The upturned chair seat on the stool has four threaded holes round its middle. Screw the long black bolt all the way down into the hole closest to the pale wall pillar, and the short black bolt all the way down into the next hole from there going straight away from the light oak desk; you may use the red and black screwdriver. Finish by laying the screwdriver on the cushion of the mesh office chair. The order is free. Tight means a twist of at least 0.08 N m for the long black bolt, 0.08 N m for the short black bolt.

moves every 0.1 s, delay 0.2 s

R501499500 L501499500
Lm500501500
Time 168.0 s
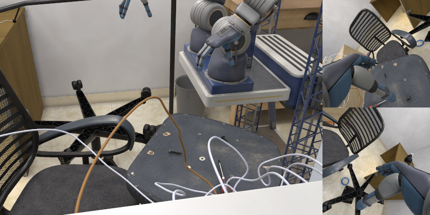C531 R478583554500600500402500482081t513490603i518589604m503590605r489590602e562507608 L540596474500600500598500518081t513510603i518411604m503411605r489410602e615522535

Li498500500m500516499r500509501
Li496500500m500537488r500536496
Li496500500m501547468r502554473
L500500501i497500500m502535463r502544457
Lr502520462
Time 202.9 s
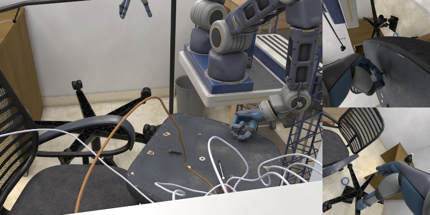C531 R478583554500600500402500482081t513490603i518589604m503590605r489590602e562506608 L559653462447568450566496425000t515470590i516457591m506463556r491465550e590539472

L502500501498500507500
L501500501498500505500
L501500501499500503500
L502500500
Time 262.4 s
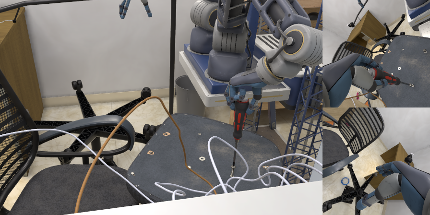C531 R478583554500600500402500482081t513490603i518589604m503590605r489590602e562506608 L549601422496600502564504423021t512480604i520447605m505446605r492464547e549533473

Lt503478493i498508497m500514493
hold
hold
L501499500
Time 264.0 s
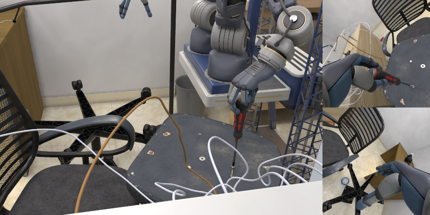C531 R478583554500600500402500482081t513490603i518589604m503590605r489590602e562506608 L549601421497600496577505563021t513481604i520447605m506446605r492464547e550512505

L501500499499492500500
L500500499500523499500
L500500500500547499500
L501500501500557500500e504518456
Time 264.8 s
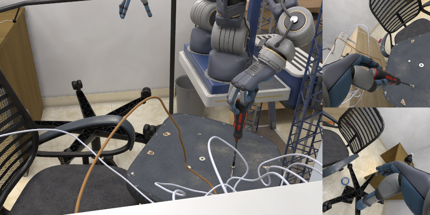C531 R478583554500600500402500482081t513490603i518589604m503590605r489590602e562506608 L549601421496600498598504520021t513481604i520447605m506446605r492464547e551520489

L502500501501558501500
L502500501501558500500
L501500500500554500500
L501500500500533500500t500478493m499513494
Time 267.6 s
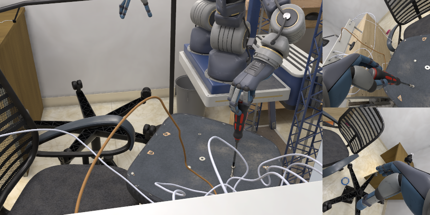C531 R478583554500600500402500482081t513490603i518589604m503590605r489590602e562506608 L549601421497600497591504541021t513480604i519447605m505446605r492464547e550517494

L501500501501558501500
L501500501501558501500
L502500501500558500500
L502500501500554500500
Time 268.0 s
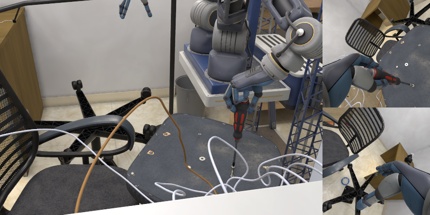C531 R478583554500600500402500482081t513490603i518589604m503590605r489590602e562506608 L549601421495600501590504456021t512480604i519447605m505446605r492464547e551529477

L501500500500533500500
L500500500500512500500
hold
hold
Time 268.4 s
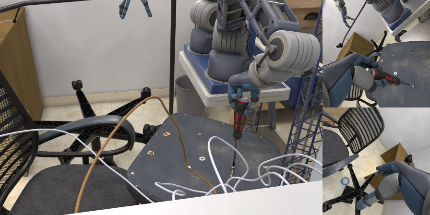C531 R478583554500600500402500482081t513490603i518589604m503590605r489590602e562506608 L550601421497600503547504412021t512481604i519447605m505446605r492464547e548535472

L501499501500499500500
L501498501500495500500
L500498501500476500500
L500498500500454500500
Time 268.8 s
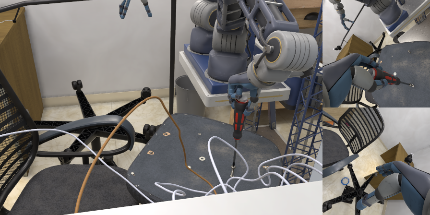C531 R478583554500600500402500482081t513490603i518589604m503590605r489590602e562506608 L549601422497600503547504412021t512480604i519447605m505446605r492464547e548534472

L501498500500444501500e511476523
L500498500499442501500
L500498500500442500500
L500498500500442500500
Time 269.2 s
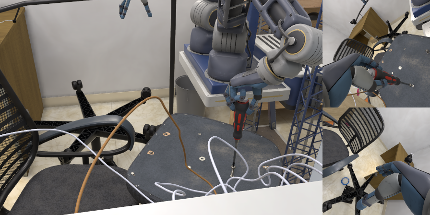C531 R478583554500600500402500482081t513490603i518589604m503590605r489590602e562506608 L549601421495600501592505461021t511480604i519447605m505446605r492464547e551525481

L501498500500442500500
L501499500499443500500
L501499500499443500500
L501499500500446500500
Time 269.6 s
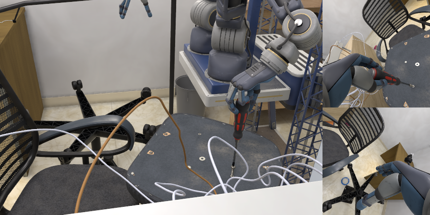C531 R478583554500600500402500482081t513490603i518589604m503590605r489590602e562506608 L549601421496600497589504546021t511480604i519447605m505446605r492464547e550514499

L502500500500466500500
L501500500499492500500
L501500500499523499500
L500500500500547499500
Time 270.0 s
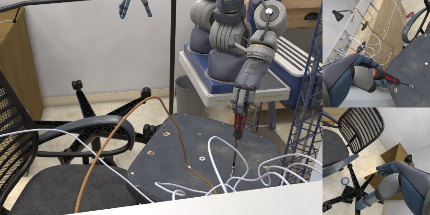C531 R478583554500600500402500482081t513490603i518589604m503590605r489590602e562506608 L549601421498600495546505589021t511480604i519447605m505445605r492464547e549510510

L501500500500557500500
L501500501500558500500
L502500501500558500500e506525455
L502500501501559500500t503478493m500514494
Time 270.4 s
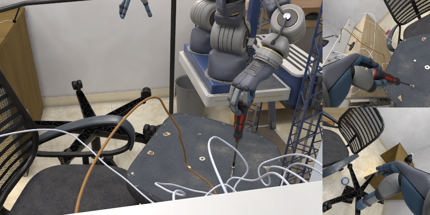C531 R478583554500600500402500482081t513490603i518589604m503590605r489590602e562506608 L549601421497600497591504541021t511480604i519447605m505445605r492464547e550517494

L502500501501558501500
L501500501500558501500
L501500501500558500500
L501500501500554500500
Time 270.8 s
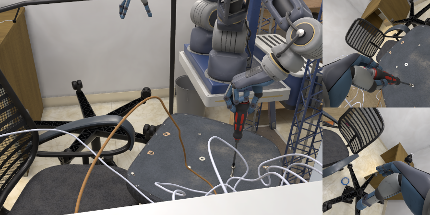C531 R478583554500600500402500482081t513490603i518589604m503590605r489590602e562506608 L549601421495600501590504456021t512480604i519447605m505446605r492464547e551529477

L501500501501533500500
L501500501500512500500
hold
hold
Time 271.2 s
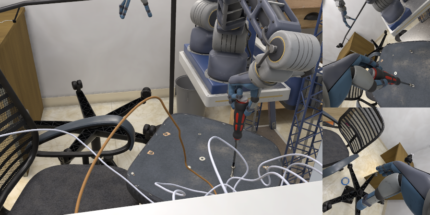C531 R478583554500600500402500482081t513490603i518589604m503590605r489590602e562506608 L550601422497600504547505412021t513480604i519447605m505446605r492464547e548535472

L500499500
L500498500500495500500
L500498501500475500500
L500498501500454500500
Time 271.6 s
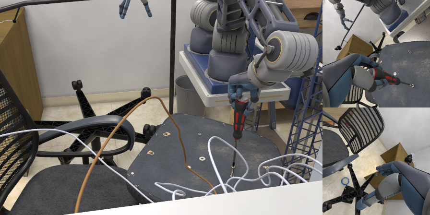C531 R478583554500600500402500482081t513490603i518589604m503590605r489590602e562506608 L549601421497600503549504413021t513480604i519447605m505446605r492464547e548534472

L501498500500444500500
L500498500500442501500e508473530
L500498500500442501500
L501498500500443500500
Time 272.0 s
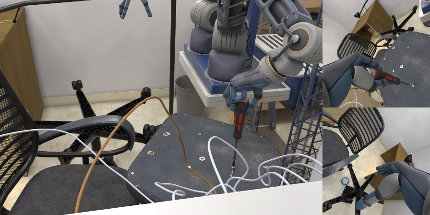C531 R478583554500600500402500482081t513490603i518589604m503590605r489590602e562506608 L549601421495600500596505471021t513480604i519447605m505446605r492464547e551525481

L500499500500443500500
L500499500499442500500
L501498500499442500500
L502498500500446500500
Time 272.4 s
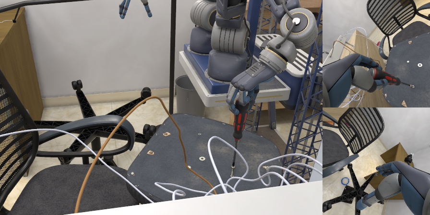C531 R478583554500600500402500482081t513490603i518589604m503590605r489590602e562506608 L549601421497600496583505555021t513480604i519447605m505446605r492464547e550514499

L502500500500467500500
L501501500499492500500
L501500500500523499500
L500500500500547499500
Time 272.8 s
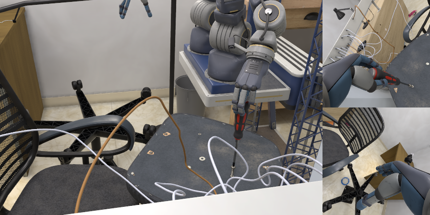C531 R478583554500600500402500482081t513490603i518589604m503590605r489590602e562506608 L549601421498600495547505588021t513480604i519447605m505446605r492464547e549510510

L501500500500557500500
L501500501500558500500
L501500501500559500500
L502500501500559500500
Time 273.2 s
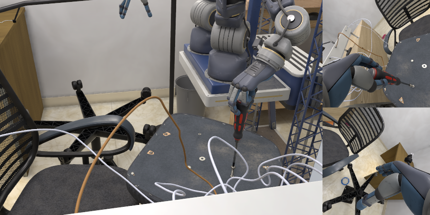C531 R478583554500600500402500482081t513490603i518589604m503590605r489590602e562506608 L549601421497600497595504531021t513480604i519447605m505446605r492464547e550518494

L502500501501558501500
L502500502501558500500t500478493
L502500501500558500500e497524474
L501500501500554500500
